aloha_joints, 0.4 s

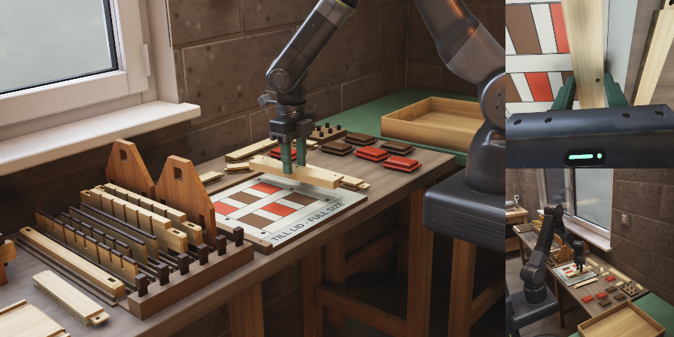R joints -29 44 98 0 39 25, 483 158 875, -1 -1 -100, 7 -100 1, 41. Torso joints 484. Base. Camera -408 1127 1359, 68 -64 -35, -70 -71 -6
[-0.504, 0.761, 1.702, -0.006, 0.688, 0.437, 0.38, 0.484, 0.000, 0.000, 0.000]

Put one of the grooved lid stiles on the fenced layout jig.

[-0.672, 0.822, 1.565, 0.004, 0.762, 0.620, 0.28, 0.484, 0.000, 0.000, 0.000]
